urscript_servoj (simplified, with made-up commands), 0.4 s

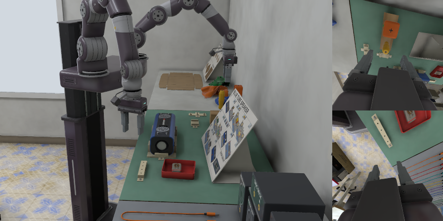R joints 31 16 40 105 0 19 -121, 331 -350 217, 0 0 -100, 100 0 0, 52. L joints 23 46 5 83 0 46 -3, 497 376 268, 0 0 -100, 35 -94 0, 80. Torso joints 850. Base. Camera 898 -1368 697, -37 87 -33, 92 40 1
right: servoj([0.5352, 0.2849, 0.6977, 1.8313, 0.0049, 0.3299, -2.1145])
right: rq_move(115)
left: servoj([0.4032, 0.8004, 0.0948, 1.4541, -0.0056, 0.7945, -0.0462])
left: rq_move(39)
set_torso([0.850])
set_base([0.000, 0.000, 0.0000])

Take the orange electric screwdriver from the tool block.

right: servoj([0.5501, 0.2678, 0.7031, 1.8504, 0.0169, 0.3203, -2.1403])
left: servoj([0.4080, 0.7714, 0.1032, 1.4887, -0.0038, 0.7758, -0.0520])
set_base([0.063, 0.020, 0.0036])
